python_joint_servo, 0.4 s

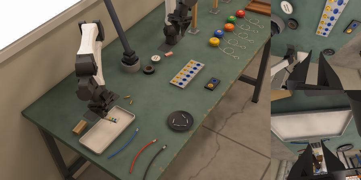R joints -53 -41 139 69 67 -58, 167 -386 87, 45 7 -89, -15 99 0, 26. L joints 41 -10 89 82 72 -42, 236 118 226, 3 -43 -90, 100 7 0, 22. Camera 903 -955 1081, -49 53 -69, 78 61 -9
right.servo_j([-0.918, -0.711, 2.420, 1.196, 1.163, -1.016])
right.gripper.move(0.026)
left.servo_j([0.709, -0.169, 1.554, 1.434, 1.263, -0.737])
left.gripper.move(0.022)

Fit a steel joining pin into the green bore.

right.servo_j([-0.993, -0.642, 2.489, 1.069, 1.201, -0.944])
right.gripper.move(0.016)
